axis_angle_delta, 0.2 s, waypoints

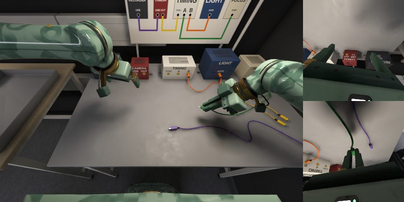R 422 -219 93, 13 50 -85, -97 25 0, 11. L 496 112 158, 41 -10 -90, 26 97 1, 110. Base. Head 0 52. Camera 163 0 463, 61 0 -79, 0 -100 0

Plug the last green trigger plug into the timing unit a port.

right position: 7.4 1.3 0.1; rotation: 0.00 -0.03 -1.00 30.5; gripper: 0.0
left position: 0.0 0.0 -0.1; rotation: -0.08 0.95 0.30 0.5
head: -0.2 0.0
